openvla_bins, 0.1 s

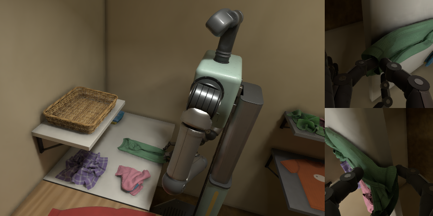R 34 300 1460, -89 40 21, 44 87 21, 44, tips 0 -32 145, 23 102 129, 0 30 147, -23 103 129. L 27 320 1360, -54 30 78, -69 -69 -21, 0, tips 0 9 146, 23 -84 143, 0 -8 148, -23 -78 145. Base. Camera 1833, 13 -84 -53

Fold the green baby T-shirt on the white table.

129 128 127 128 128 128 68 128 128 128 128 128 128 128 127 128 128 128 128 128 128 128 128 128 128 0 128 128 128 128 128 128 128 128 128 128 128 128 128 128 128
